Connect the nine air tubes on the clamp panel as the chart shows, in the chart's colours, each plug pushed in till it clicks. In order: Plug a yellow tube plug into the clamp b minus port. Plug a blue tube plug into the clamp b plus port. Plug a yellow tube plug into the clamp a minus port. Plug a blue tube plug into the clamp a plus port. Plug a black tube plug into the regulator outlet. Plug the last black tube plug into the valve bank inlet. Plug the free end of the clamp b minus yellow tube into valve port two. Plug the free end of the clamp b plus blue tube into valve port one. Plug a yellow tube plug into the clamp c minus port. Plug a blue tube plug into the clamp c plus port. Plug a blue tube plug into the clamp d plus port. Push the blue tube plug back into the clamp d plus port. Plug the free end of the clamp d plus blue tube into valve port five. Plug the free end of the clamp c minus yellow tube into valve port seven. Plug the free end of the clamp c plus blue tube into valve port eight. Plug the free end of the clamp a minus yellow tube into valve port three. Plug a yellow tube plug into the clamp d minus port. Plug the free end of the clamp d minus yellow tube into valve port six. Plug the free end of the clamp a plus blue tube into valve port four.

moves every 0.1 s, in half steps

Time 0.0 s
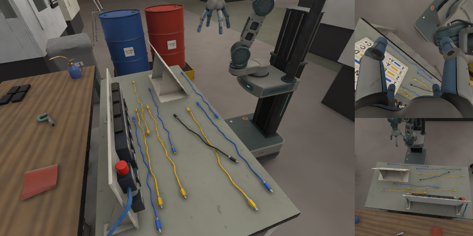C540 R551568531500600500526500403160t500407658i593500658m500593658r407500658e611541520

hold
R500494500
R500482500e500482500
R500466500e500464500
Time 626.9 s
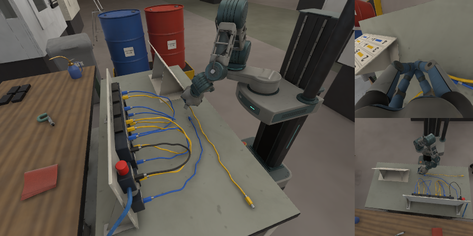C540 R508641452478578559454544423003t500493658i513500660m500515660r491500659e551535437

R474464535500474500500
R469472540500468500500
R465472540502468500500
R454472533502468500500
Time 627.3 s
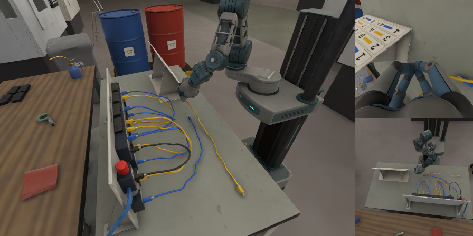C540 R500635460465578553472545415003t500493658i513500660m500515660r491500659e554529447

R442470525500468500500
R428468511500470502500
R418468499500474502500i456500465
R412470492500476500500
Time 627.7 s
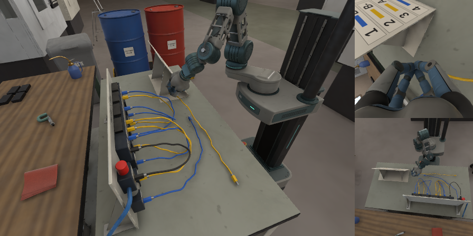C540 R484629461455578544490545411003t500493658i513500660m500515660r491500659e553527454

R412472490500476500500
R412476490500474502500
R411482487500474502500
R409490485500474502500
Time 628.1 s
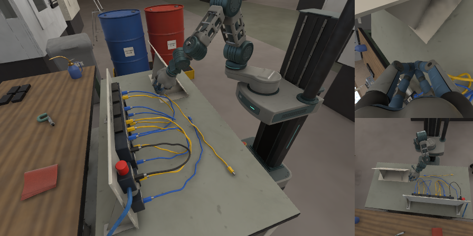C540 R465624459448578535506545411003t500493658i513500660m500515660r491500659e548528457

R407494485500474502500
R409498485500474502500e461526508
R415502484498474500500
R435506486498474500500
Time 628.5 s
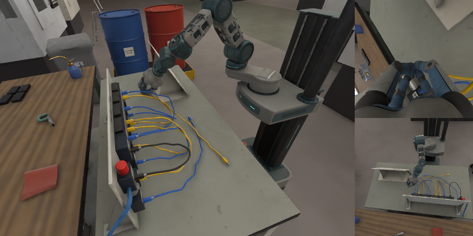C540 R447624456443578525523545413003t500493658i513500660m500515660r491500659e539532458

R455508489498476502500
R474508488498480502500
R483506492498482500500
R489508492500482500500
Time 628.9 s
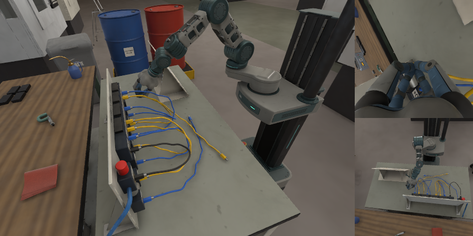C540 R442625454440578517534544417003t500493658i513500660m500515660r491500659e536534460

R491510492500482500500
R493510492498482500500
R493508494498482498500
R493508494498482498500
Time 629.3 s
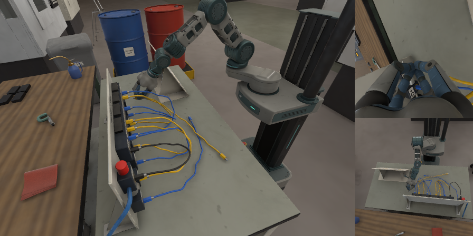C540 R440627452439579508546544423003t500493658i513500660m500515660r491500659e536535463

R493508492500482500500
R493510492500482500500
R493510492500482498500
R493508494498482498500
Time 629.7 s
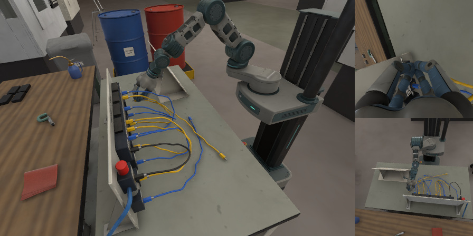C540 R438630450439579500556543429003t500493658i513500660m500515660r491500659e534536465

R493508494498482498500
R493508494500482500500
R493510492500482500500
R493510492500482498500
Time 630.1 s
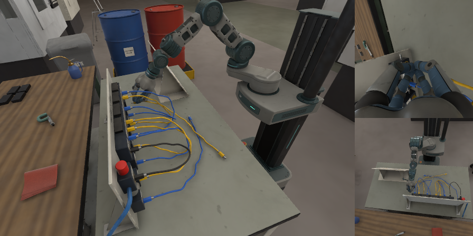C540 R437632449440580493565543437003t500493658i513500660m500515660r491500659e533537468

R493508494500482498500
R493508494500482498500
R493510494498482500500
R495508495498484500500
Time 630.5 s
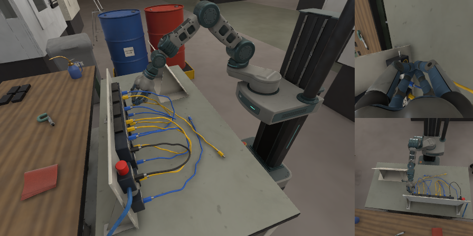C540 R435633447443580485573542446003t500493658i513500660m500515660r491500659e531539470

R495504497500488500500
R496504497500492498500
R498504498500494498500
hold
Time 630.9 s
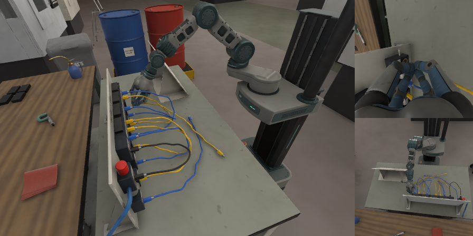C540 R435634446444581482576541451003t500493658i513500660m500515660r491500659e529540471

hold
hold
R498500500
hold
hold
